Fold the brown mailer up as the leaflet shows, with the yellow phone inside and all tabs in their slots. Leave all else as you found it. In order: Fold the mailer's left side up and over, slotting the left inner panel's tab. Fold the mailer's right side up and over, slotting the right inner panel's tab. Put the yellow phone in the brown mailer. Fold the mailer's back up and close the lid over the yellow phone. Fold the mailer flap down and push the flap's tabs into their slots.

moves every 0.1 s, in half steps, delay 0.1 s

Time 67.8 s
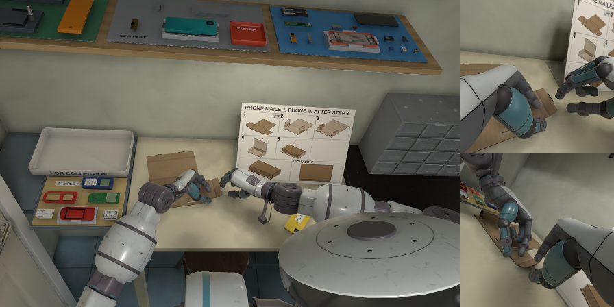C549 R530769437462587532433450556008t521538654i523578655m509554593e678718376 L513775435571571505508499400014t522468653i524422654m509446591e434763302

L500510500498500499500i497485501m500500501
Li497486501
Li497487501
R496502509500498500500 L499506502
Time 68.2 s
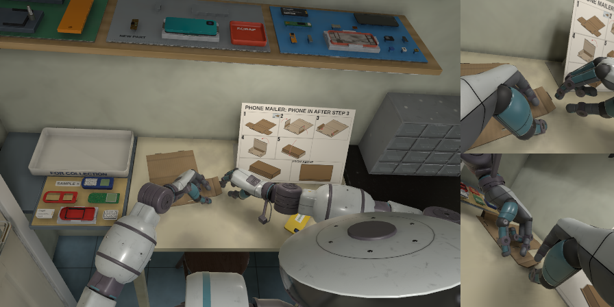C549 R530769437462587532433450556008t521538654i523578655m509554593e678719376 L513775435571570505508499400020t521470653i523415654m509446593e434763302

R491504522500492500500 L499498502
R488506530500488500500 L499494502496496500500i497491501
R490506526500490500500 L499492497492486499500i498496501
R491504518500492500500 L501490492490480498500i499501500
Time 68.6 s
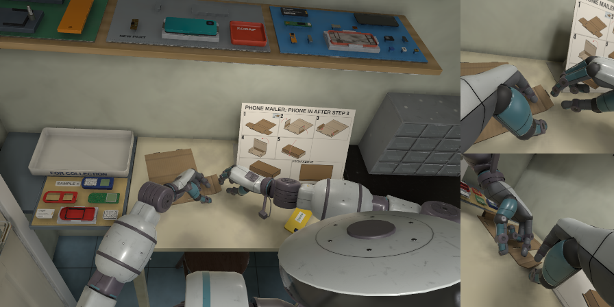C549 R528770442460587530430450552008t521538654i523578655m509554593e677716379 L513774435571570505510497401025t521470653i521404656m509446593e434763302

R492502514500492500500 L502488490487478499500i501508499
R493502519500490500500 L500490494486482499500i501509499
R490506526500488500500 L495498502482490497500i501507499
R487508527498490499500 L495504509483498495500
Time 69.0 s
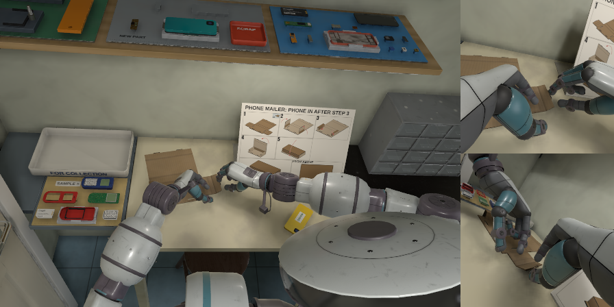C549 R527771445458587528427450547008t521538654i523578655m509554593e674712382 L513772433571570508523487404022t521471653i522411655m509446593e437766301

R485510516496494499500 L495512507i500502500
R490510503497498497500 L498520499
R495506496 L501518496499500502500
R497504497 L503518497
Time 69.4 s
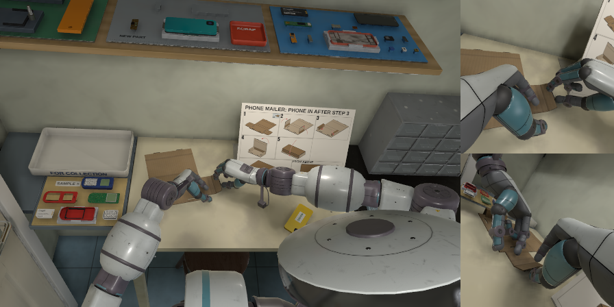C549 R524773448458588525425452545008t521538654i523578655m509554593e670707387 L512774435572569504523482404020t521471653i523414655m509446593e437765304

L503518497
Rt501499500
L503518497
R497502501t501498500 Li498499500
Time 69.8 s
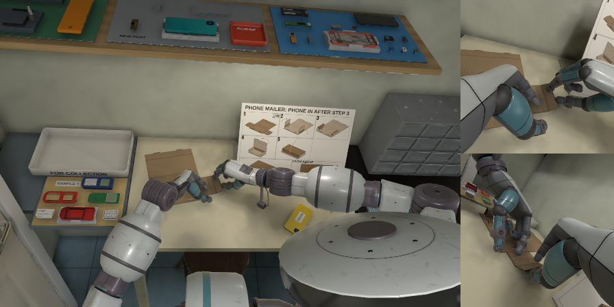C549 R524773448459588524425452545007t521539653i523578655m509554593e670707387 L512774435572569506524483404020t521470653i524415655m509446593e437766303

R497502503500498500500
R496502509500496500500 Li497499500
R496502511501494503500t501498500
R495500509t500498500 Li497499500
R494500504503500503500
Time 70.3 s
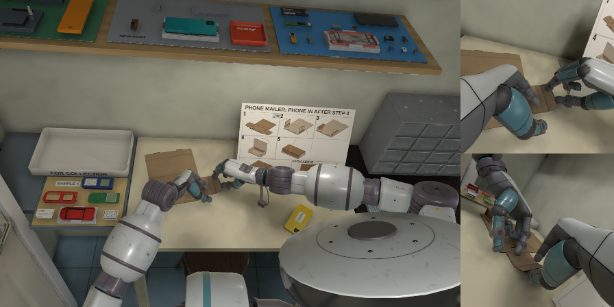C549 R523773448457587524424451542009t522537653i523578655m509554593e669705388 L512774435572569506524483404020t521470653i523414654m509446593e437766303

R495498502504500506500t499500500 Li497498500
R496496499505500508500
R494492500505500510500t500502500 Li497498501
R492492499503500508500t500503500
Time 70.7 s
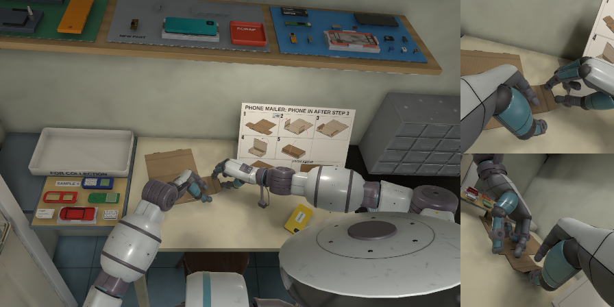C549 R523772448454585525425448541011t521535653i523578655m509554593e670709386 L512774435572569506524483404020t521470653i523414654m509446593e437766303

R487492499503500508500t500504500
R482498497504500506500
R476508495502500505500t501505499 Li497497500
R475512492502500505500
